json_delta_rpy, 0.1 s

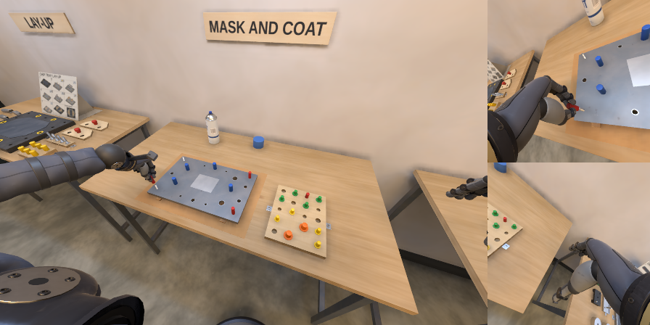R 460 -370 278, 0 0 -100, 100 0 0, 96, tips 15 -12 123, 21 106 124, 4 106 125, -13 107 122, -28 104 102. L 469 532 95, 0 -1 -100, -90 -45 0, 4, tips 15 -36 124, 23 -54 125, 7 -56 126, -10 -43 56, -22 -42 51. Base. Head 18 41. Camera 130 26 594, 72 23 -66, 31 -95 0

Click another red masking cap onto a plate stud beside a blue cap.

{"left": {"position": {"x": 0.8, "y": 0.8, "z": -2.1}, "grip": 0.00}}
